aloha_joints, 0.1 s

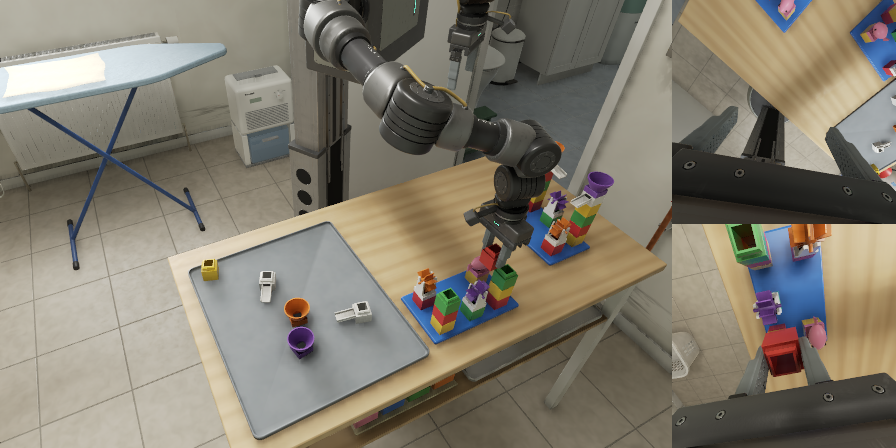R joints 83 37 -103 80 -72 -3 73, 562 -328 177, -1 0 -100, -87 49 0, 37. L joints 122 -4 -97 126 -63 20 -137, 317 -11 411, 0 0 -100, 0 -100 0, 110. Torso joints 918. Base. Camera 656 -1144 953, -39 62 -68, 85 53 1
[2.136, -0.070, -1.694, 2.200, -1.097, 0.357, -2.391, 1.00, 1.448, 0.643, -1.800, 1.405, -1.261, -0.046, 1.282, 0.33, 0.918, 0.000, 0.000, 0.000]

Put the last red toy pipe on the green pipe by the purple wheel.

[2.137, -0.073, -1.692, 2.199, -1.097, 0.358, -2.389, 1.00, 1.444, 0.545, -1.801, 1.246, -1.260, -0.013, 1.246, 0.26, 0.918, 0.000, 0.000, 0.000]
